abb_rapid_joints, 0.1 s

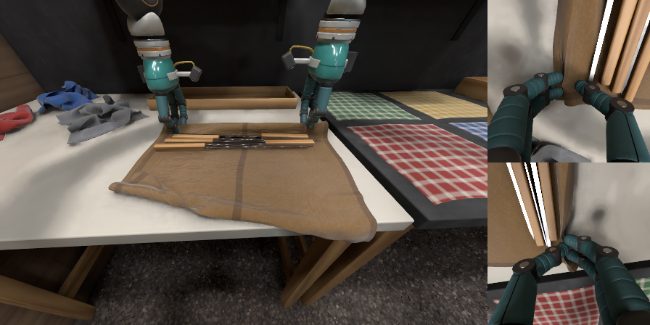R joints 107 49 -112 84 108 -57 56, 538 -176 45, 3 1 -100, 99 -11 3, 0, tips 0 -7 146, 12 2 147, -12 3 147. L joints 99 38 -104 64 108 -64 39, 580 148 17, 1 0 -100, -100 5 -1, 15, tips 0 17 145, 12 -16 146, -12 -15 146. Torso joints 471. Base. Head -3 40. Camera 192 -4 211, 77 -4 -64, -5 -100 0
T_ROB_R: MoveAbsJ [107.0,48.8,-112.0,83.7,107.8,-57.4,55.6], vmax, fine, tool0;
T_ROB_R: g_MoveTo 0.0;
T_ROB_R: Set_thumb [0.0,-7.3,145.6];
T_ROB_R: Set_index [11.5,2.1,147.3];
T_ROB_R: Set_middle [-11.5,3.1,146.9];
T_ROB_L: MoveAbsJ [99.2,38.3,-103.6,64.0,107.6,-64.4,38.8], vmax, fine, tool0;
T_ROB_L: g_MoveTo 15.2;
T_ROB_L: Set_thumb [0.0,16.6,145.5];
T_ROB_L: Set_index [11.5,-15.9,146.5];
T_ROB_L: Set_middle [-11.5,-15.5,146.4];
Set_torso [470.8];
Set_base [0.0,0.0,0.0];
Set_head [-2.9,40.0];

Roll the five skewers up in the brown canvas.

T_ROB_R: Set_thumb [0.0,18.9,130.1];
T_ROB_R: Set_index [11.5,-19.8,134.9];
T_ROB_R: Set_middle [-11.5,-17.8,135.4];
T_ROB_L: MoveAbsJ [99.1,38.2,-103.6,63.9,107.6,-64.4,38.7], vmax, fine, tool0;
T_ROB_L: g_MoveTo 13.9;
T_ROB_L: Set_thumb [0.0,14.3,145.6];
T_ROB_L: Set_index [11.5,-13.5,146.4];
T_ROB_L: Set_middle [-11.5,-13.5,146.4];
Set_base [-0.1,0.0,0.0];
Set_head [-2.8,39.8];
